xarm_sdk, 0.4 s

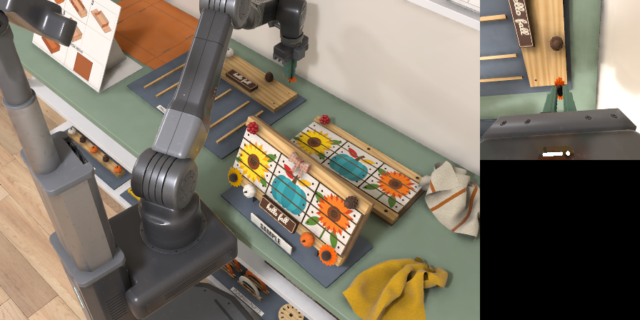R 675 267 106, 0 -1 -100, 99 11 0, 11. Base. Camera -300 -776 1229, 40 55 -73, 79 -61 -2
arm.set_servo_cartesian([675.4, 266.7, 105.7, -180.0, 0.4, 96.4])
arm.set_gripper_position(83)
base.move(0.0, 0.0, 0.0)

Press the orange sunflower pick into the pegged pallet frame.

arm.set_servo_cartesian([669.1, 239.9, 122.3, -180.1, 0.4, 96.4])
arm.set_gripper_position(0)
